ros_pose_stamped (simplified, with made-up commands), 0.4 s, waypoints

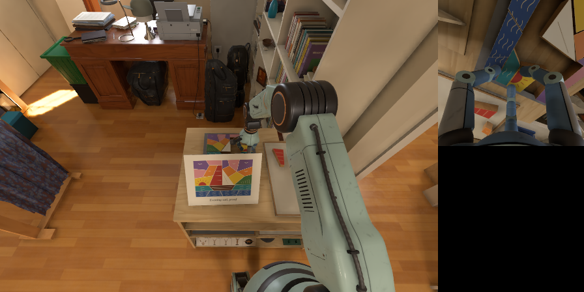R 579 65 49, -4 0 -100, 100 -3 -4, 38, tips 0 -29 147, 22 14 146, -22 14 146. Base. Camera 43 209 798, 60 -1 -80, -1 -100 0
pose: {position: {x: 0.5788, y: 0.0653, z: 0.0494}, orientation: {x: -0.717, y: -0.697, z: 0.015, w: 0.014}}
gripper: {position: 0.0377}
thumb: {thumb_x: 0.0000, thumb_y: -0.0286, thumb_z: 0.1466}
index: {index_x: 0.0217, index_y: 0.0137, index_z: 0.1460}
middle: {middle_x: -0.0224, middle_y: 0.0137, middle_z: 0.1458}
base: {forward: 0.0000, left: 0.0000, turn_left: 0.000}

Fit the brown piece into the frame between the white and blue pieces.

pose: {position: {x: 0.5767, y: 0.0614, z: 0.0594}, orientation: {x: -0.714, y: -0.700, z: 0.015, w: 0.014}}
gripper: {position: 0.0425}
thumb: {thumb_x: 0.0000, thumb_y: -0.0295, thumb_z: 0.1474}
index: {index_x: 0.0259, index_y: 0.0141, index_z: 0.1467}
middle: {middle_x: -0.0254, middle_y: 0.0149, middle_z: 0.1467}
base: {forward: 0.0000, left: -0.0004, turn_left: 0.000}
